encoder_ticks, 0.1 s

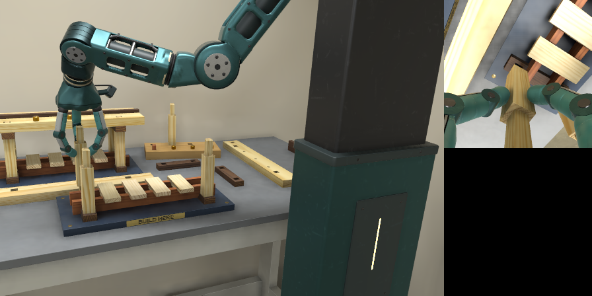R joints -72 28 77 -37 -89 -113, 289 432 139, -1 1 -100, -100 -1 1, 23, tips 0 -18 151, 17 10 152, -18 11 152. Torso joints 812. Base. Camera -656 543 425, 86 -42 -28, -42 -90 5
1232,2362,2920,1632,1034,758,23,0,-18,151,17,10,152,-18,11,152,812,0,0,2048

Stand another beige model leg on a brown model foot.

1232,2362,2915,1632,1038,761,8,0,-10,148,1,5,144,-3,6,145,812,0,0,2048
